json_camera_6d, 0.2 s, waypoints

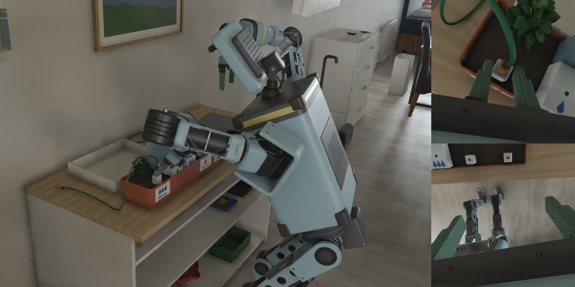R 47 -249 1880, -5 92 40, 35 -36 87, 110. L -208 100 1674, -65 62 43, 22 -39 89, 28. Base. Camera 905, 5 -92 -40
{"right": {"position": [0.047, -0.249, 1.880], "rotation": [-0.936, -0.185, 0.299, 0.348, -0.357, 0.867], "gripper": 0.110}, "left": {"position": [-0.208, 0.100, 1.674], "rotation": [-0.725, -0.679, -0.118, 0.219, -0.389, 0.895], "gripper": 0.028}, "base": [0.000, 0.000, 0.000]}

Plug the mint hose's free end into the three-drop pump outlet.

{"right": {"position": [0.047, -0.249, 1.880], "rotation": [-0.936, -0.185, 0.299, 0.348, -0.357, 0.867], "gripper": 0.110}, "left": {"position": [-0.148, 0.069, 1.646], "rotation": [-0.810, -0.584, -0.056, 0.218, -0.389, 0.895], "gripper": 0.038}, "base": [0.000, 0.000, 0.000]}
